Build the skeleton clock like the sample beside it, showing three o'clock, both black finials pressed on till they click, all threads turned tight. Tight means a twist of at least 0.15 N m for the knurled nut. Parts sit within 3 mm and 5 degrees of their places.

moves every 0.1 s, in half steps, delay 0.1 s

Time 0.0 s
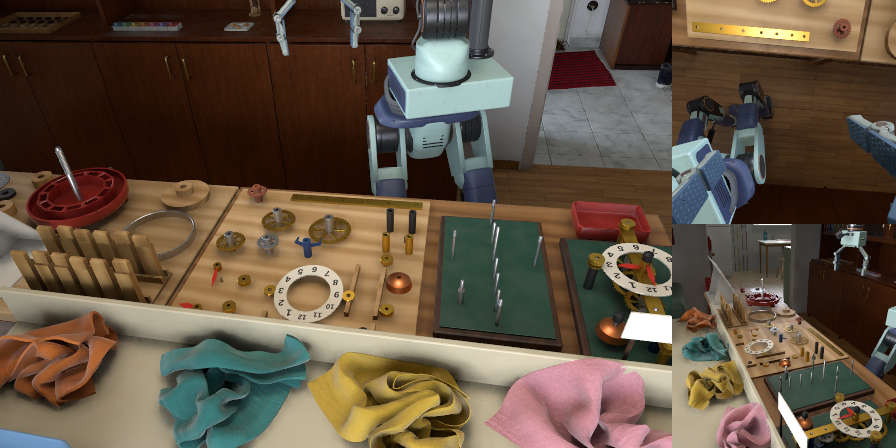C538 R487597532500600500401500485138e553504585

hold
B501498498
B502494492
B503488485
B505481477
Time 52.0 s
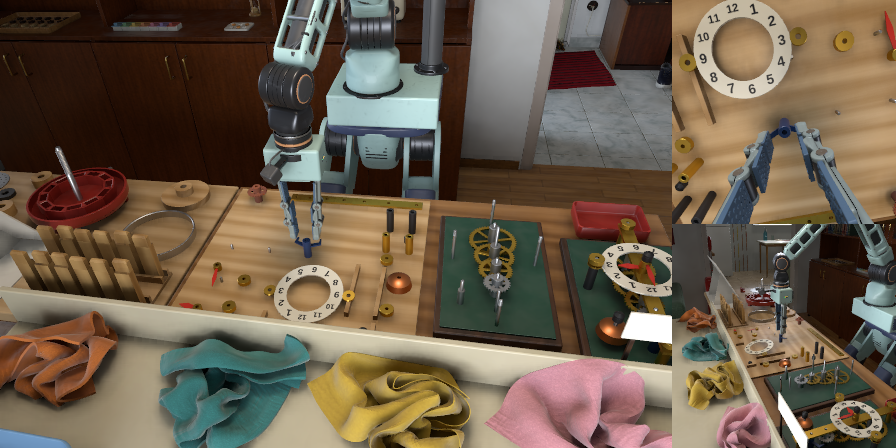C538 R478649443500600500401500515031e508521502

R500526500
R500520500
hold
R500504500
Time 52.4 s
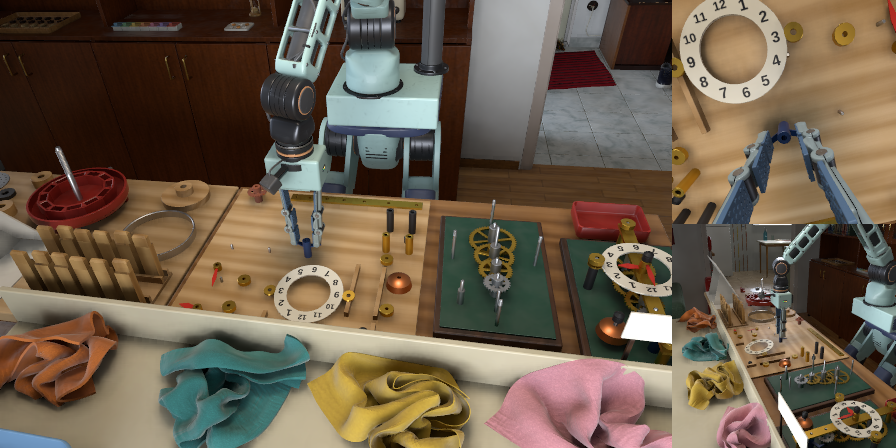C538 R478654443500600501402500521031e508524499

Re506502499
R500500500500502500478
hold
hold
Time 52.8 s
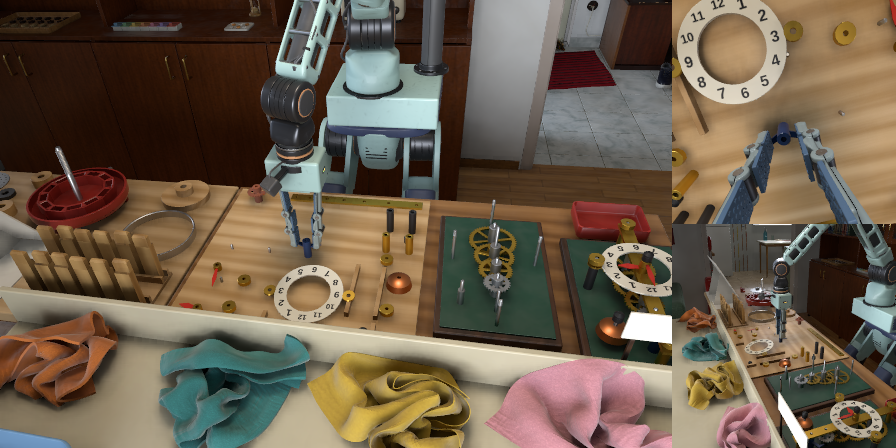C538 R478654443500600501402500521031e508524498

hold
hold
hold
R500490500500500500493
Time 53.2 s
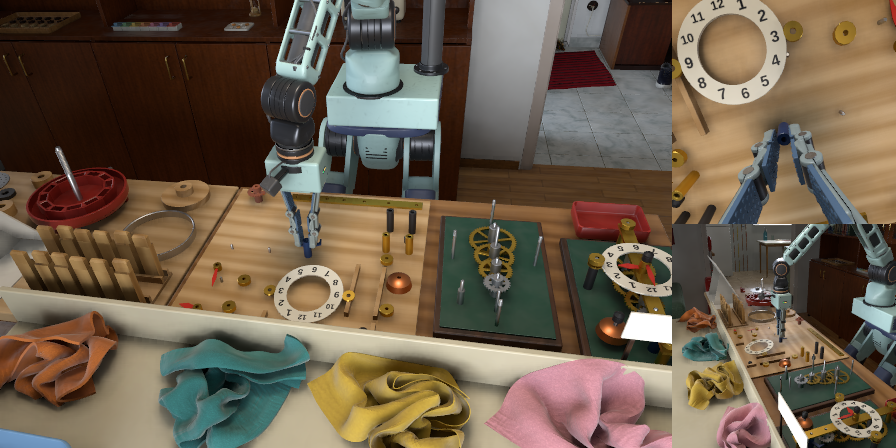C538 R478654443500600501402500522015e509524498

R500472500
R515454491
R540442479
R564444465500498500500
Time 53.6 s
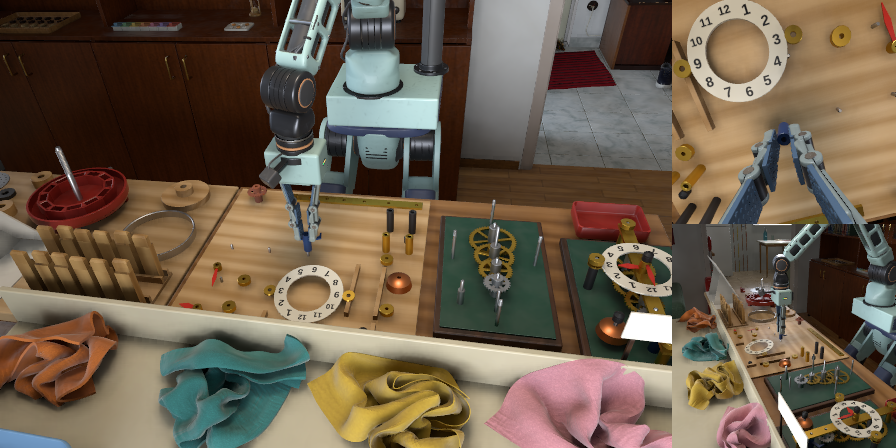C538 R479649443500600501402500521015e510522501

R579452456
R589464453
R592472451
R593480449
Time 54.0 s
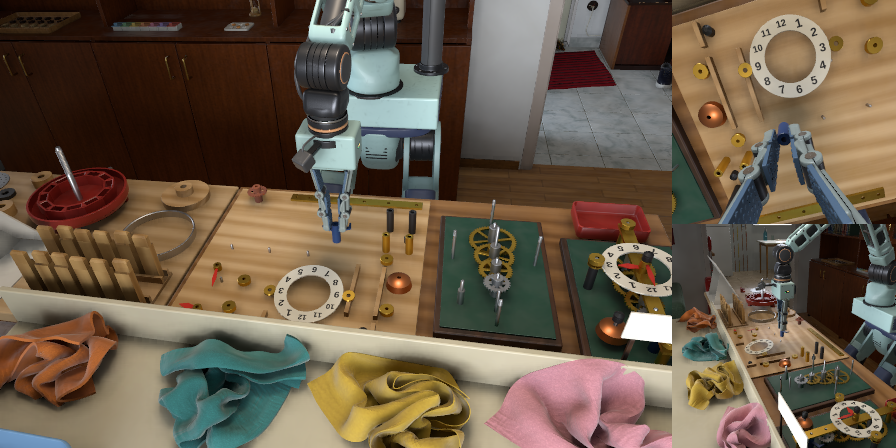C538 R496638434500600501402500521015e517520503

R593484449
R595486447
R595488447
R593492449498498499500
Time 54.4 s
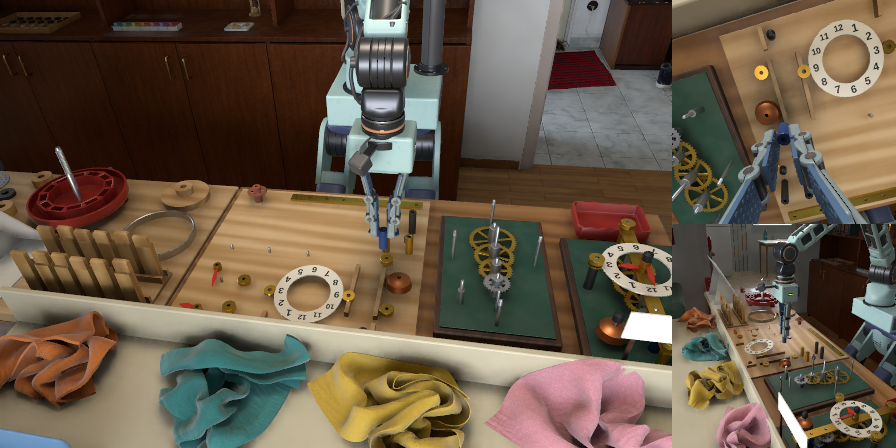C538 R516634422500600501402499521015e525524499

R593494449e543536471
R595498447
R595502447
R592506451
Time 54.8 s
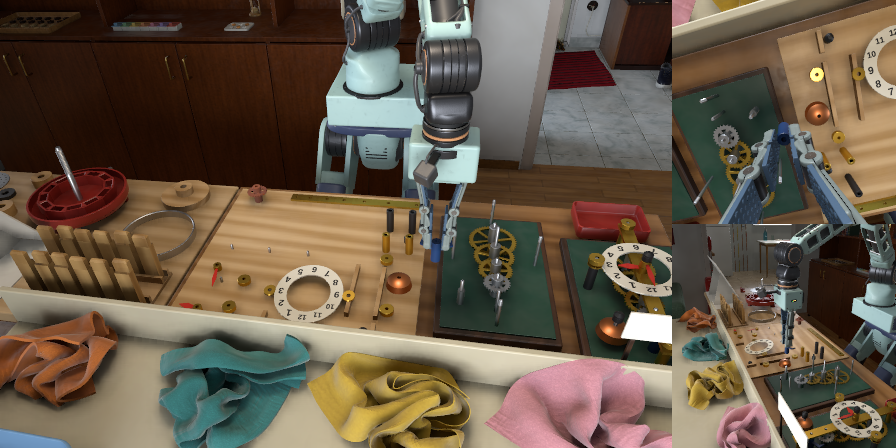C538 R537633411500600501402500520015e535532492

R589510453
R571518461500498500500
R543524475
R520520487
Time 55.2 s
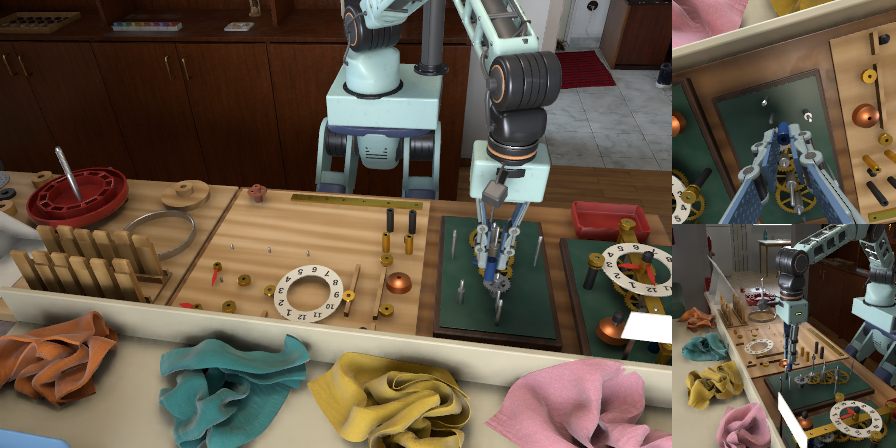C538 R556635401499600502402499519015e542546484

R508508496
R501500498498500499500
hold
hold
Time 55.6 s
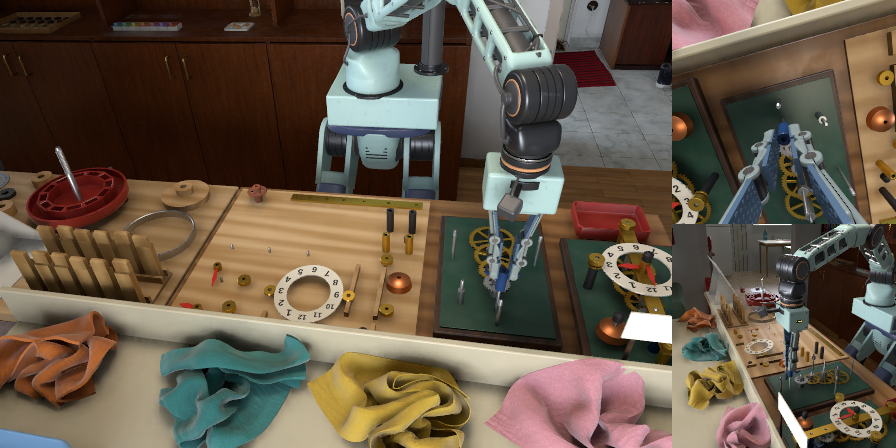C538 R559638399500600501402499519015e543549483

R500504500
R500508500498500499500
R500510500
R500512500
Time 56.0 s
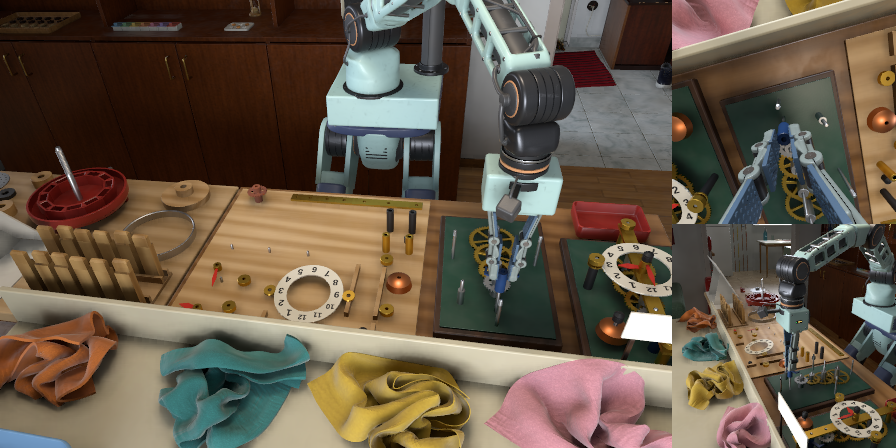C538 R559639399500600501402500519015e543548483

R498522499
R498530499
R500538500
R500542500
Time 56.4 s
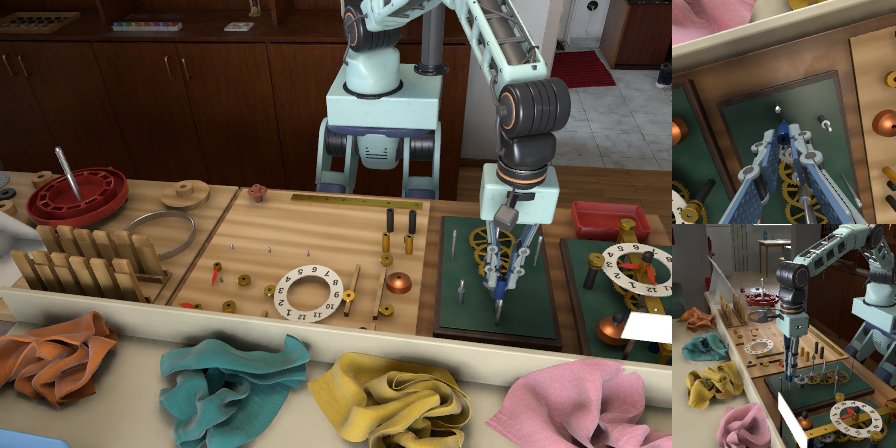C538 R559642399500600500402500519015e543550482

R500536500
R500522500
R500510500
hold
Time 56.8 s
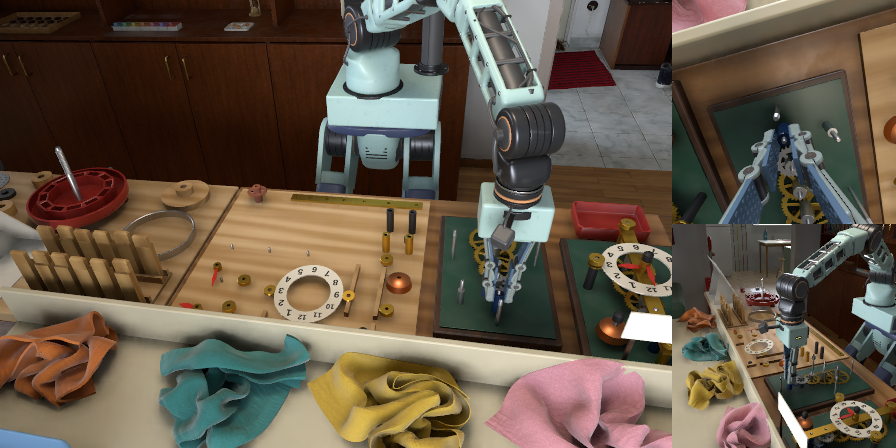C538 R559651399500600500402500519015e544552481

hold
R500502500500500500511
hold
R500500500
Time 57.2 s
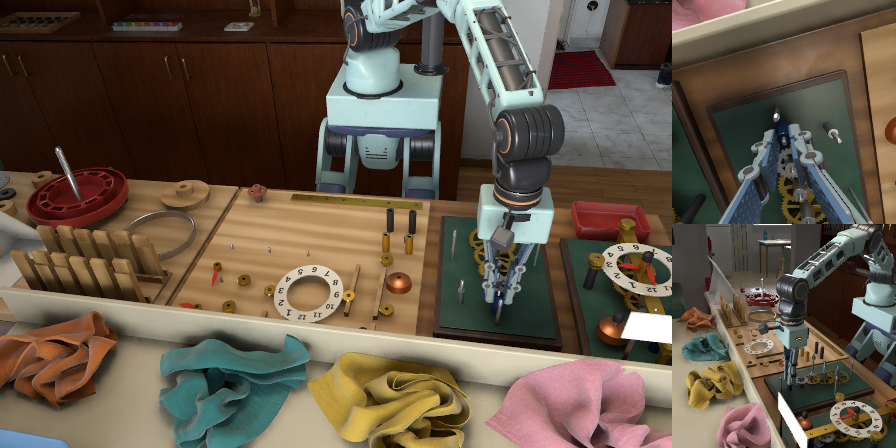C538 R559651399500600500402500519018e544553481

hold
R500496500
R498478503
R492458512500500500503
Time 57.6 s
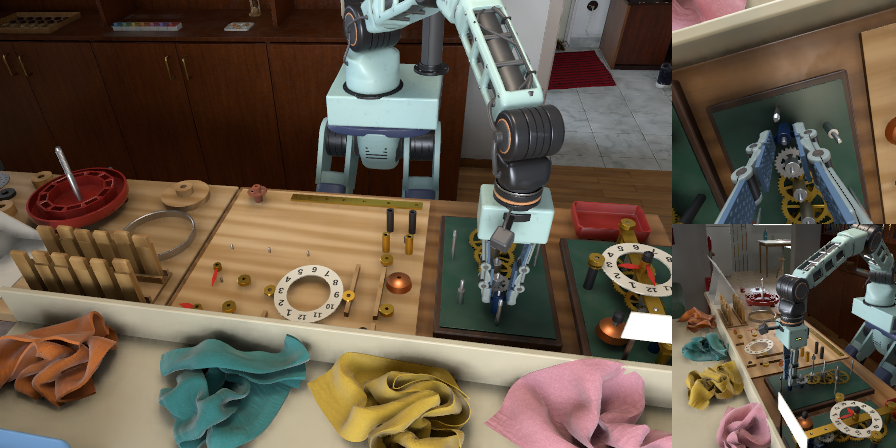C538 R559651399500600500402500519026e544552481

R475448534500498500500
R457450558
R447462573500496500500
R443476580502494501500
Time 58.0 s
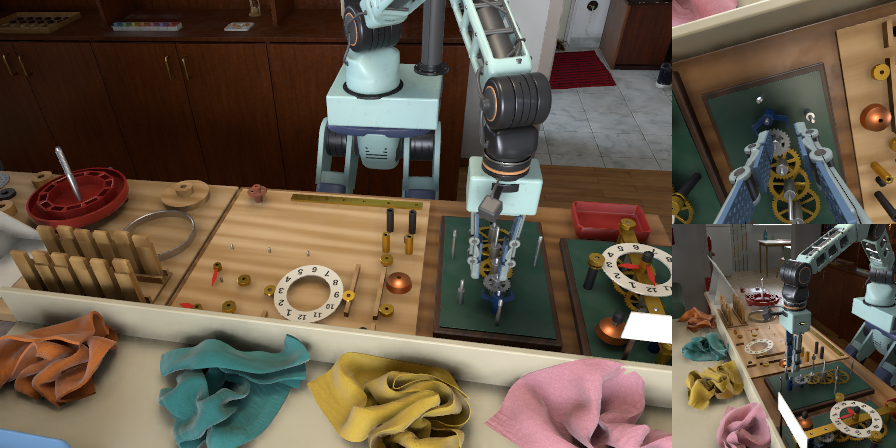C538 R555642404500600500402500518029e541540488

R442488581
R439494582502496501500
R439502582502496501500
R441510583503496499500
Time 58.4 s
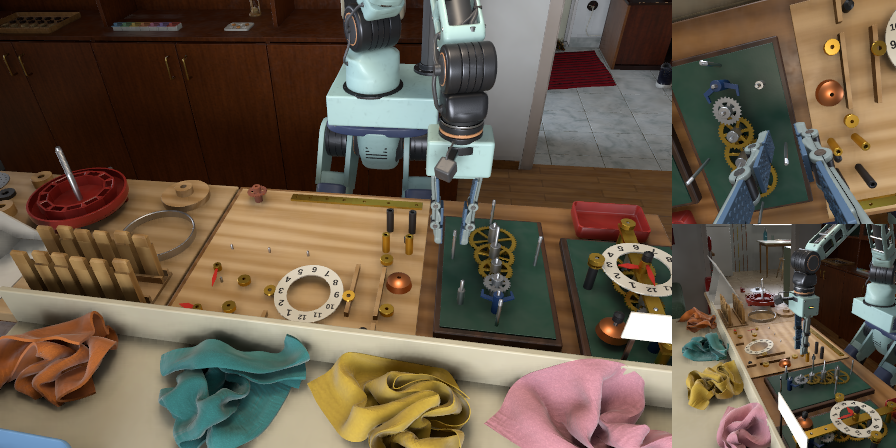C538 R541637424500600500401500515029e535524501

R447524577503496499500e482470534
R453538565502496501500
R474546540
R490546512
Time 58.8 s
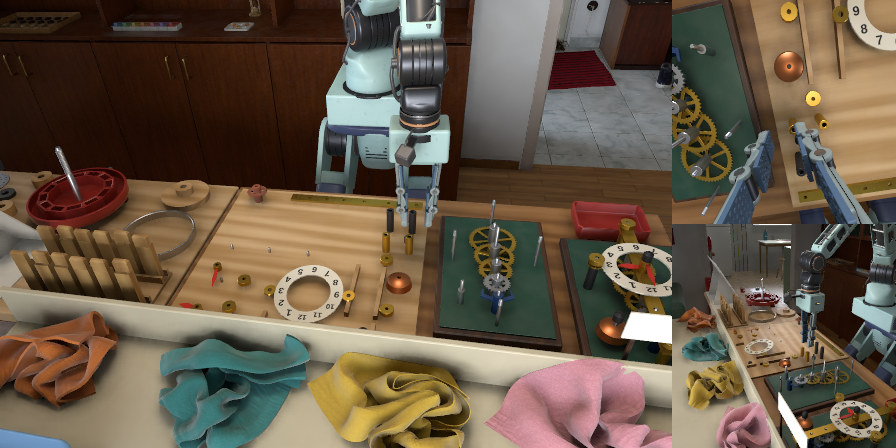C538 R529643441501600500401501511029e530517509

R500530500
R500510500502500501500
hold
hold
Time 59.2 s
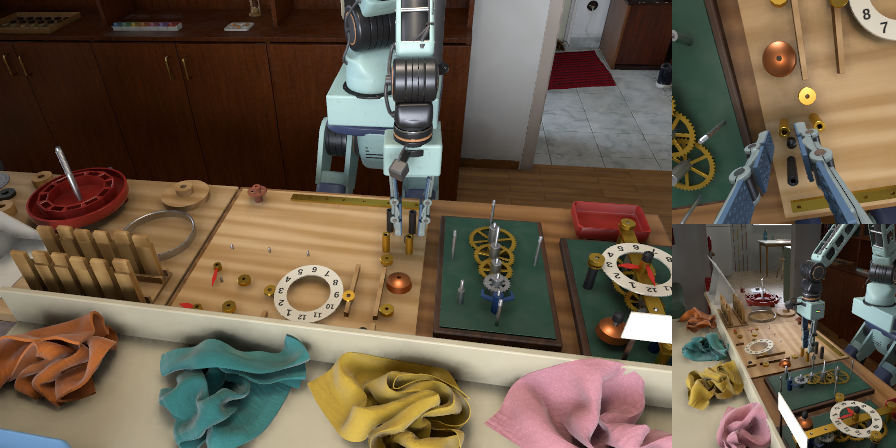C538 R527649443500600501401500511029e530519506

hold
hold
R501510498
R501522498
R500530500
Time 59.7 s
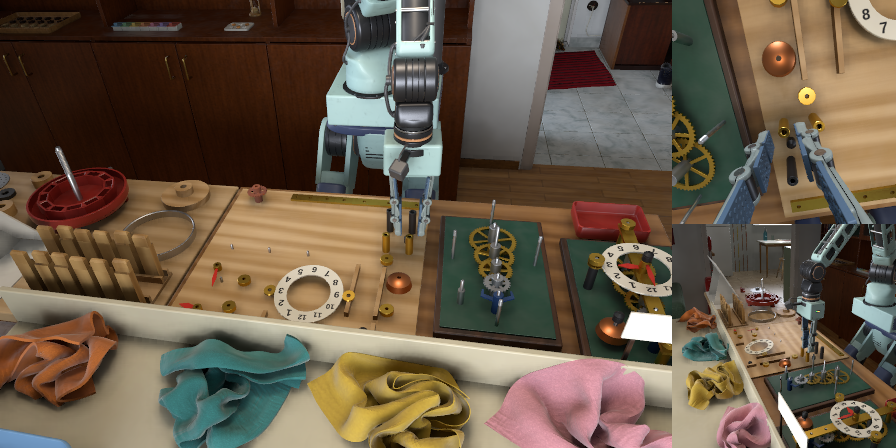C538 R527650443500600501401500511029e530519505

R499532502
R500524500
R500516500
R500508500
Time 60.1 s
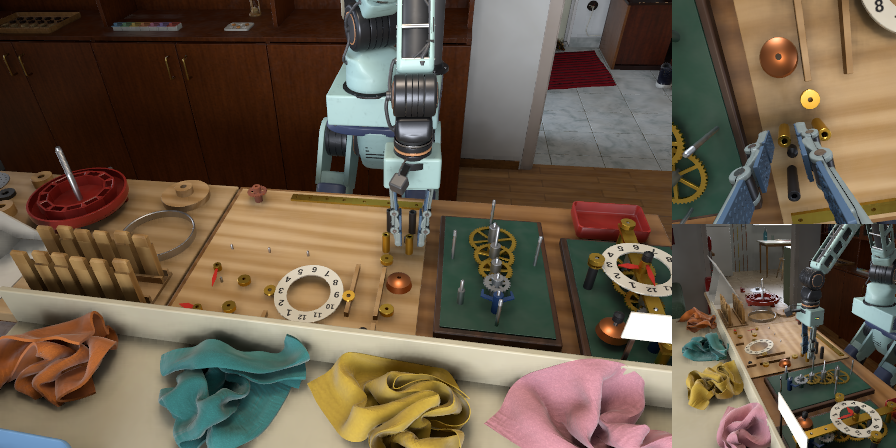C538 R527656442500600501401500511029e531522502

hold
hold
R500500500500500500479
hold
hold
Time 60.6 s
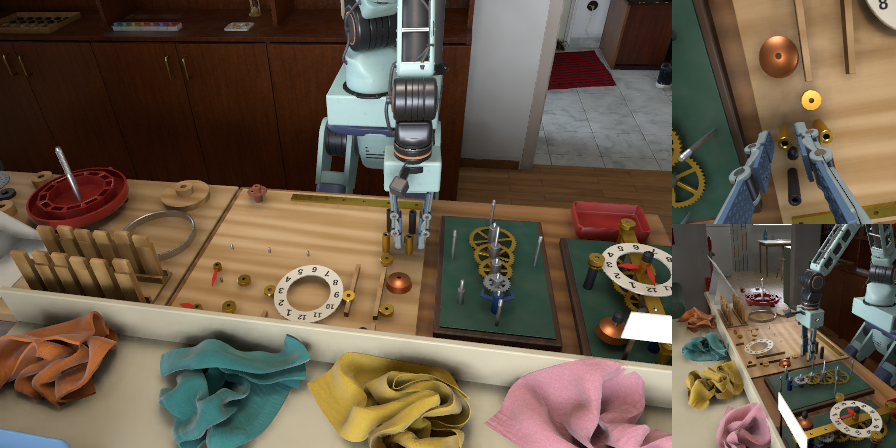C538 R527657442500600501401500511029e531522501

hold
hold
hold
R498496499500500500494
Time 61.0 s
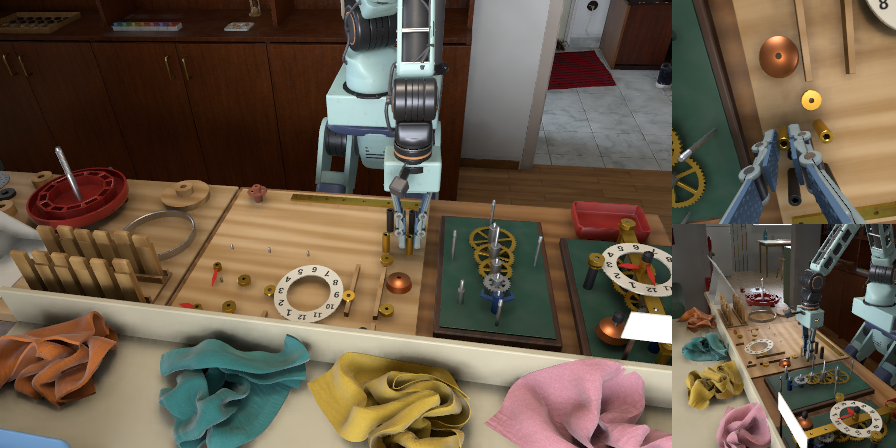C538 R527657442500600501401500511014e531523501

R500484500
R502466501
R514446507
R530434513
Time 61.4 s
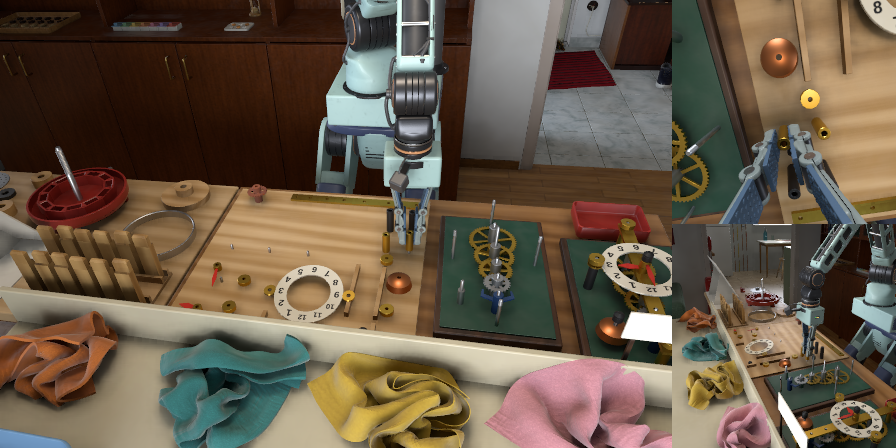C538 R527654442500600501401500511014e531521504

R552434520500498500500
R568442523
R579456528502496501500
R587466531
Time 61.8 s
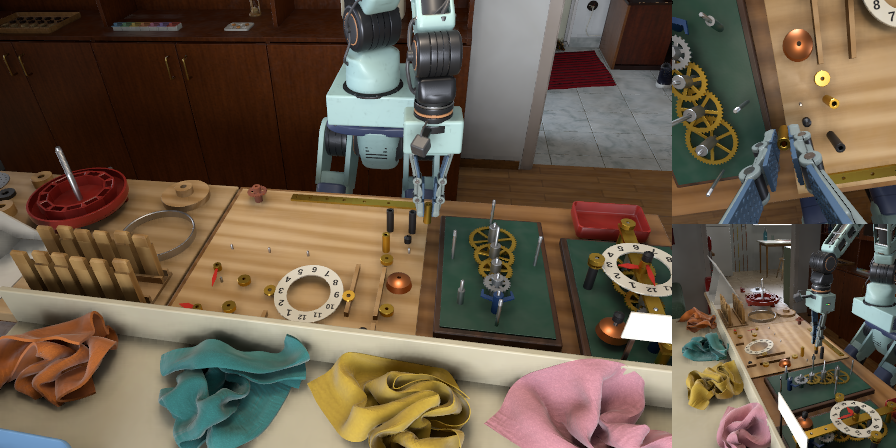C538 R538639446500600500401500511014e532514514

R591478533
R589486532500498500500
R586498530501496498500
R578508527501496498500
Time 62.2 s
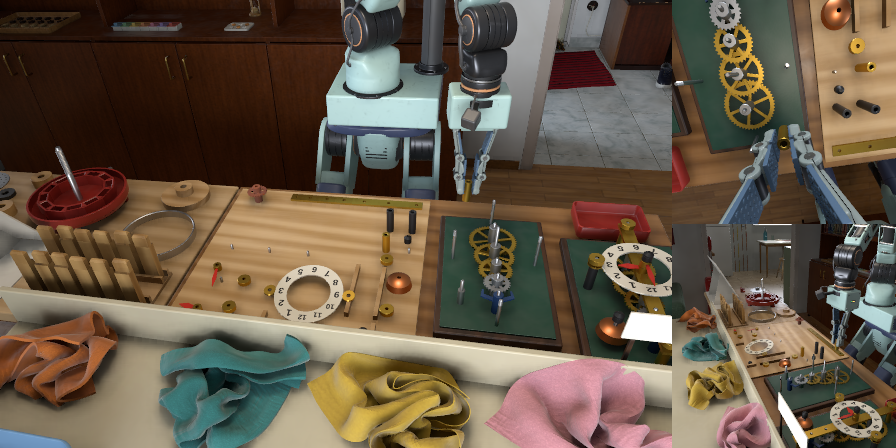C538 R557634453499600501400499508014e537512521

R554518519
R529522510
R511514505
hold
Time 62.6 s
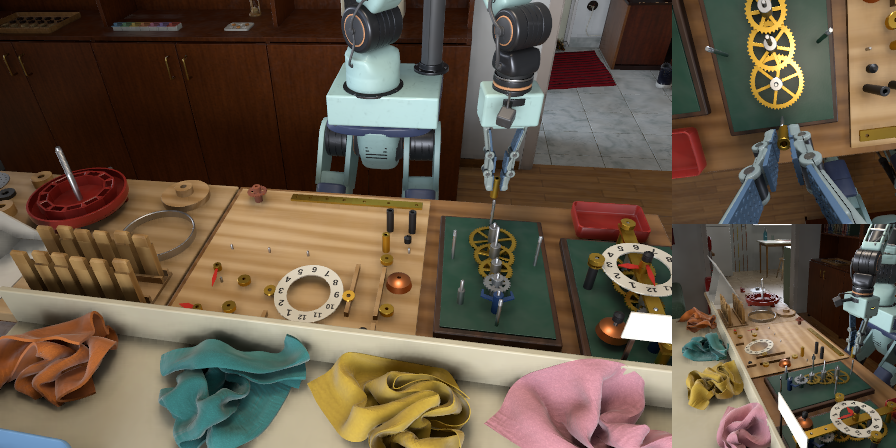C538 R570637458499600501400499507014e542514521

R500500500
hold
hold
R500504500
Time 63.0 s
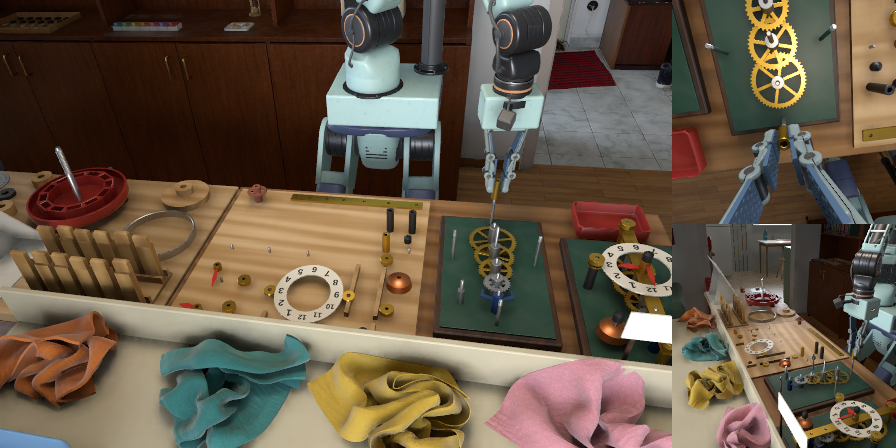C538 R570638458500600501400500507014e542514521

R500510500
R500512500
R499514502
R499526502
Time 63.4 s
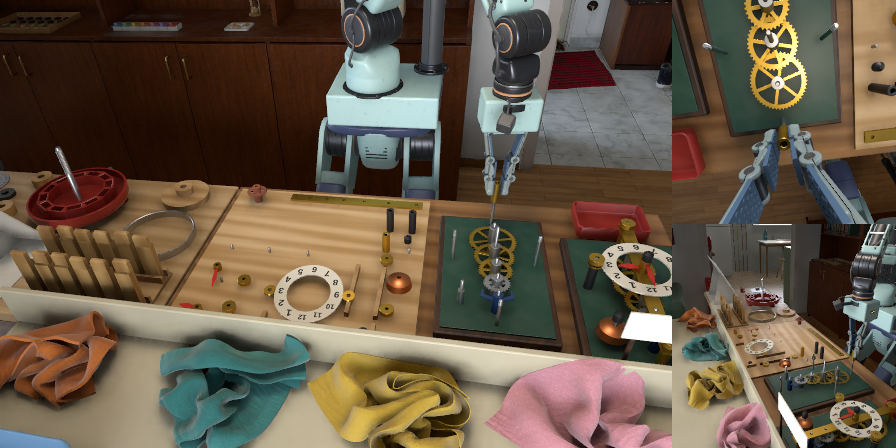C538 R570640458500600501400500507014e543514520

R500538500
R500548500
R500548500
R500538500
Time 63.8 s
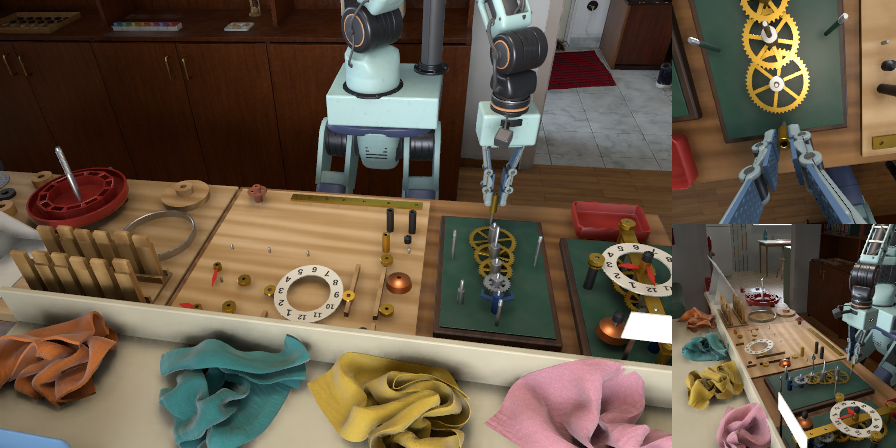C538 R570647458500600501400500507014e545517516

R500526500
R500514500
hold
hold
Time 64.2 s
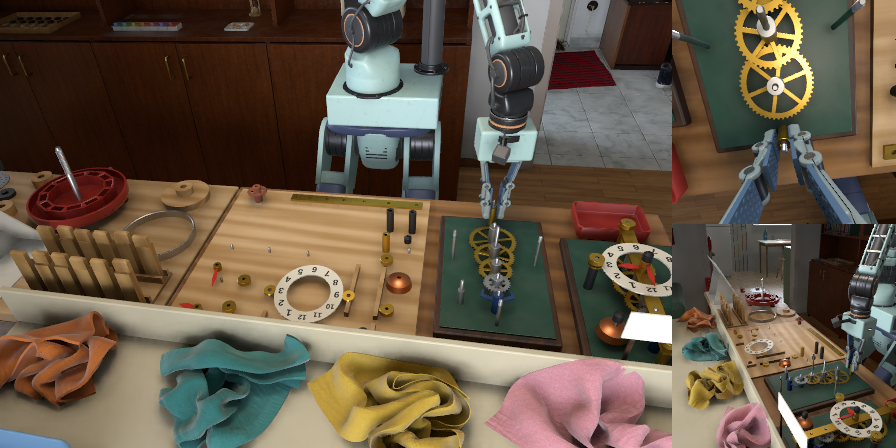C538 R570653458500600501400500507014e547520513

R500500500500500500511
hold
hold
hold
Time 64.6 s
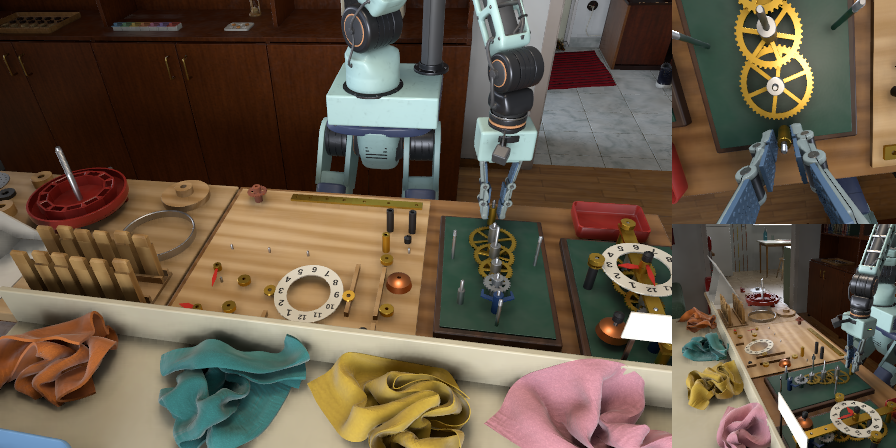C538 R570654458500600501400500507025e547520513

hold
hold
R500486500
R500464500
R485446497
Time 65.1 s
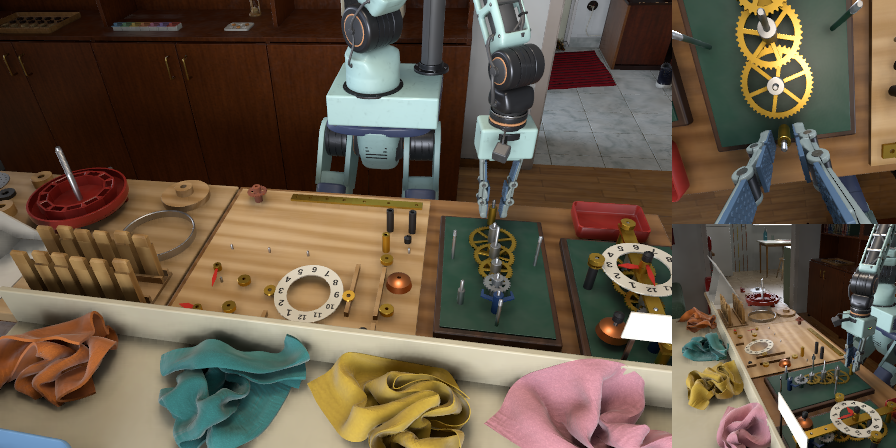C538 R570651458500600501400500507025e547519514

R459438490500498500500
R432448484500498500504e465478525
R412470480500498500500
R403488479
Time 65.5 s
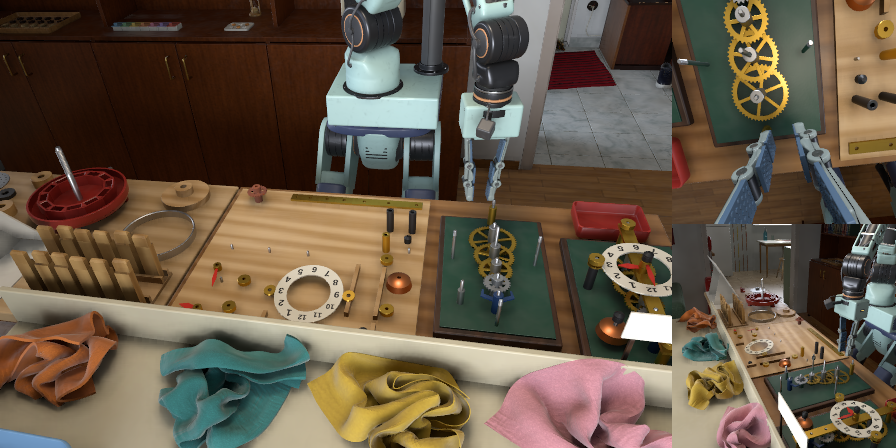C538 R559640456500600500400500506029e540514519

R398500476500498500500
R401506476
R400512477502498501500
R404520478
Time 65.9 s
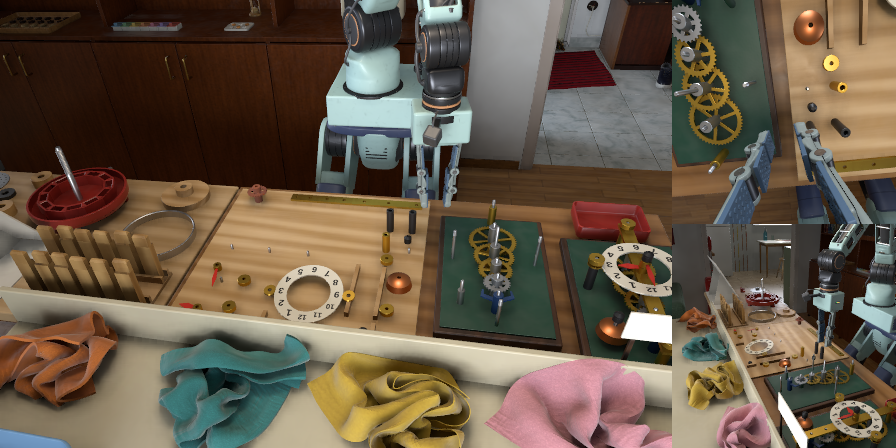C538 R537640451501600501400501504029e532513517

R404528478499498502500
R421534482
R447536486499498502500
R473528494
